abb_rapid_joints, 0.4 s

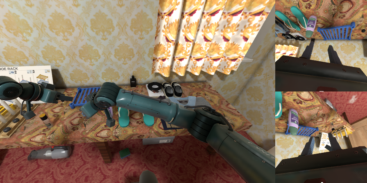R joints 68 -6 -76 86 48 -63 27, 442 243 272, 33 62 -71, -88 47 1, 46. L joints 42 87 -46 112 80 -43 9, 499 384 288, 66 -22 -72, 32 95 0, 46. Torso joints 192. Base. Camera 116 6 634, 80 6 -60, 8 -100 0
T_ROB_R: MoveAbsJ [67.9,-6.2,-75.6,85.6,47.6,-63.4,26.7], vmax, fine, tool0;
T_ROB_R: g_MoveTo 45.7;
T_ROB_L: MoveAbsJ [42.4,86.8,-46.5,112.4,80.2,-43.4,8.8], vmax, fine, tool0;
T_ROB_L: g_MoveTo 46.1;
Set_torso [191.7];
Set_base [0.0,0.0,0.0];

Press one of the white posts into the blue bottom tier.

T_ROB_R: MoveAbsJ [68.0,-6.3,-75.6,85.5,47.6,-63.4,26.7], vmax, fine, tool0;
T_ROB_L: MoveAbsJ [42.4,86.8,-46.5,112.3,80.3,-43.3,8.7], vmax, fine, tool0;
Set_base [15.4,28.6,1.5];
